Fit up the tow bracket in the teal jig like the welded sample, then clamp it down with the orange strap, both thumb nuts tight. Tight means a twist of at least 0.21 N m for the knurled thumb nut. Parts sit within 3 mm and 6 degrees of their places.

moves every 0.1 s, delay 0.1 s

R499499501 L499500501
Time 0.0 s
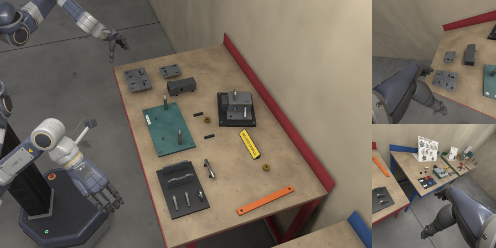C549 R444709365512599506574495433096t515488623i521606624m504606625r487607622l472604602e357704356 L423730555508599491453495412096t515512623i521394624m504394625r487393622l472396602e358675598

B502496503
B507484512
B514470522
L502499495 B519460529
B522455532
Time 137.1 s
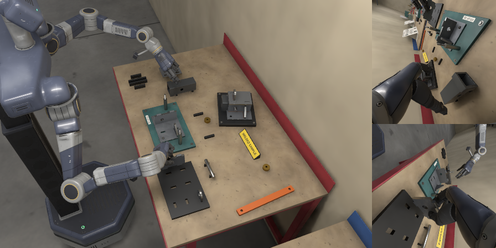C549 R485774440554582519467500594003t516537624i524555625m507555625r490542556l478541551e402761397 L486765561553583519467500594096t516512623i524394624m506393625r490460566l479461560e381716605

R477497545e495523537
R478497544
R479498545
R480499546e493512531
R481500546e493512536
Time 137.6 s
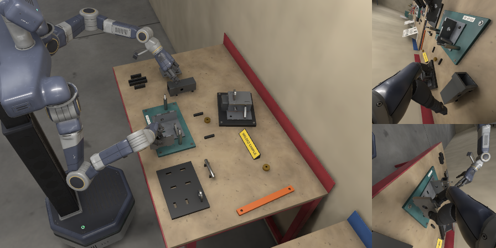C549 R474774465554582519467500594003t516537624i524555625m507555625r490542556l478541551e398773417 L486765561553583519467500594096t516512623i524394624m506393625r490460566l479461560e381716605

R483500546e495509529
R490501544500500500500e502504512
R500503540e512499497
R513505531e525494483
R523506522e534490479
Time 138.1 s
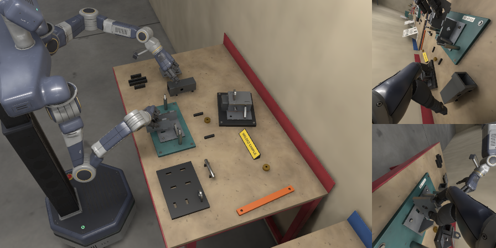C549 R470775489554582518467500594003t516537624i524555625m507555625r490542556l478541551e398776428 L486765561553583519467500594096t516512623i524394624m506393625r490460566l479461560e381716605

R525505511e529491484
R521504502e520493490
R514502497e510496494
R506500496e504498497
R501499498e502499498
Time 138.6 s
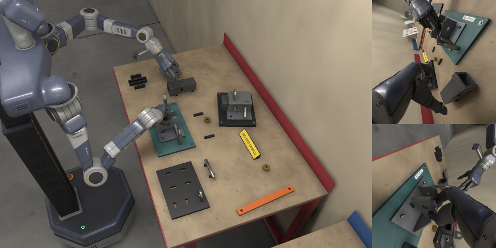C549 R481779493554582519467500594003t516537624i524555625m507555625r490542556l478541551e411772421 L486765561553583519467500594096t516512623i524394624m506393625r490460566l479461560e381716605

R500499499
hold
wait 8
Rt500512496i498492497r500501500l500500499
hold
hold
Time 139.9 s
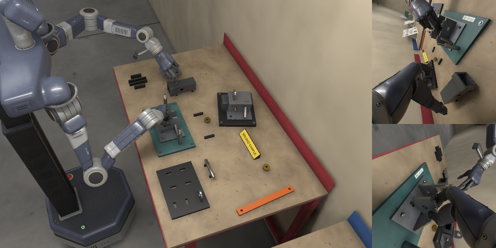C549 R481779493554582519467500594003t516537624i523555625m507555625r490542556l478542551e411772421 L486765561553583519467500594096t516512623i524394624m506393625r490460566l479461560e381716605

hold
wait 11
R499499498500499501500
R500500497500498501500
R500500497500497502500
R500500497499497502500
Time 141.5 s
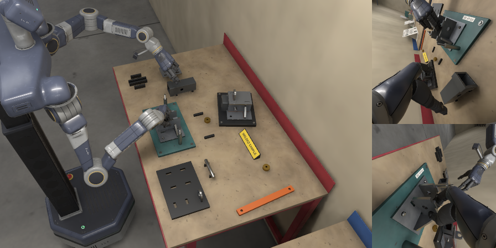C549 R481779492553583520465500594003t516536624i523555625m507555625r490543556l478541551e412772420 L486765561553583519467500594096t516512623i524394624m506393625r490460566l479461560e381716605

R499501498
R498502499500499500500
R498502500
R499502500
hold
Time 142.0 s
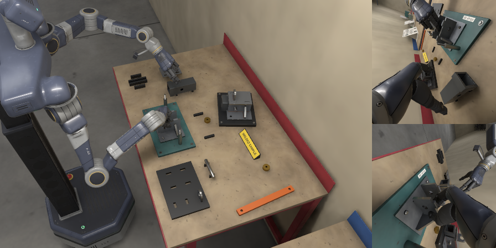C549 R481781492550584521462500593003t516536624i523555625m507555625r490543556l478541551e413771419 L486765561553583519467500594096t516512623i524394624m506393625r490460566l479461560e381716605

hold
hold
hold
hold
Rt499512496
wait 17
R498500500
R498503500t499509497i499494498m499495498
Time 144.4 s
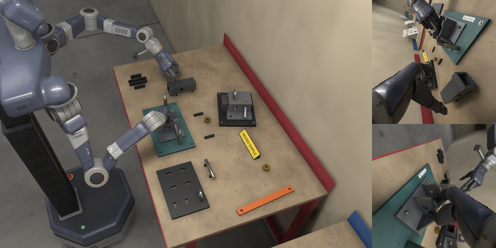C549 R481781492550584521462500593003t515536624i523555625m507555625r490543556l478541551e413771419 L486765561553583519467500594096t516512623i524394624m506393625r490460566l479461560e381716605

R499502499t500503499i500498499m500498499
Rt500499500i500501500m500501500
Rt500498500i500502500m500502500
Rt500497500i500503500m500504500
Rt500496500i500504500m500504500
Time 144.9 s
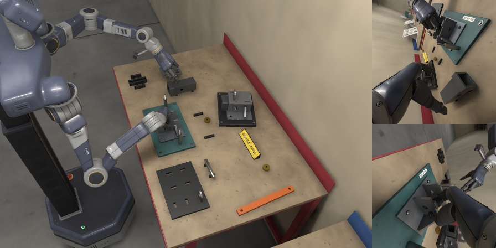C549 R481782492550584521462500593007t515535624i524557625m507556625r490543556l478541551e412771420 L486765561553583519467500594096t516512623i524394624m506393625r490460566l479461560e381716605

Rt500496500i500506500m500507500r500499502l500499503
Rr500498506
Ri500504500r500499504l501498506
Rl501499503
Rr500500502 L499500500t499491501i500508501m500505500
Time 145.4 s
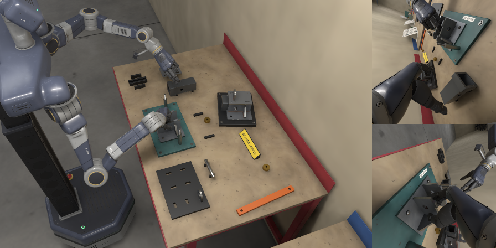C549 R481782492550584521462500593018t515530624i524563625m506564625r490541561l478540554e412771420 L486765561553583519467500594096t516512623i524394624m506393625r490460566l479461560e381716605

R497496499l500500502 L500503501499500502500t499485501i500515501m500512500
R494491498r500500502 L502507502498500505500t500492501m500512500
R490483495r500500502 L505513503498500508500t500494500i500505500m500511500
R487477491r500500502l501500502 L506517504497500510500t500497500i500502500m500505500
R488474483502502501500r500500502 L504514503497500508500t500494500i500503500m500501500l500500499
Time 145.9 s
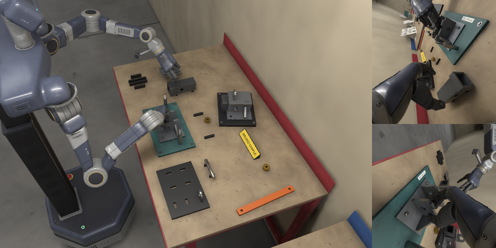C549 R479778491551584521462500593019t515530624i524564625m506564625r490541563l478539558e412771419 L487769562547587517467500594078t515500624i524409625m506406625r490460566l479461560e384718603

R491474474504504502500 L502509502498500505500t500488500i500506500m500503500r500500497l500500498
R498480463506507503500r500499501l500500501 L500504501t500499500i500499500m500501500r500500499l500500499
R506487456508510504500r500499501e486500493 L499501500500500501500t500503500i500498500r500500501
R510491453509511505500
R511492455509510505500 Lr500500501
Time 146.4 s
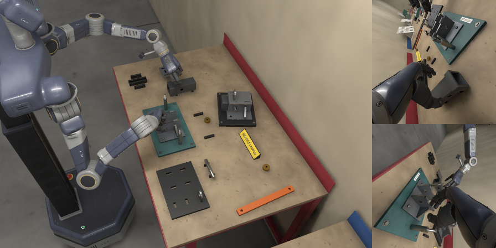C549 R477767474549584523473490596019t515530624i524564625m506564625r490541566l479539560e407771417 L488774563538591513467500594069t515494624i524410625m506410625r490460565l479461559e389720600

R508494466508508503500
R505496478505506502500
R502498489 L499499500
hold
L499499500
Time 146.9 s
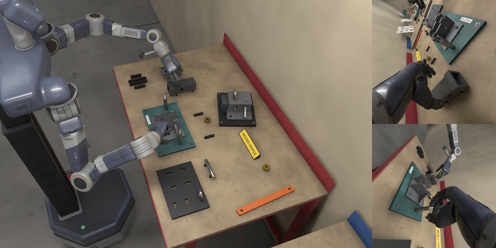C549 R481764458548584527486477596019t515530624i524564625m506564625r490540566l478539560e404771415 L488774563538591514467500594072t515497624i524410625m506410625r490460566l479461559e389720600

hold
hold
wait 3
L499505500
L499512500
L499518500e500508497
